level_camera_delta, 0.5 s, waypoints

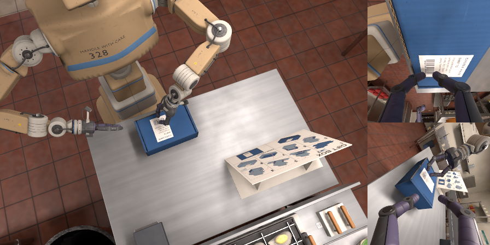R -266 1114 350, 94 33 10, 35 -85 -39, 39, tips 0 -29 146, 0 27 147. L -92 1151 405, -39 91 -16, 38 0 -93, 13, tips 0 16 146, 0 -14 147. Base. Camera 2081, 1 95 32, 100 -1 0

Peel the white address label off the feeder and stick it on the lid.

R500500501500500500501t500500500i500500500 L581451546500500500547t500523500i500476500 B500500500
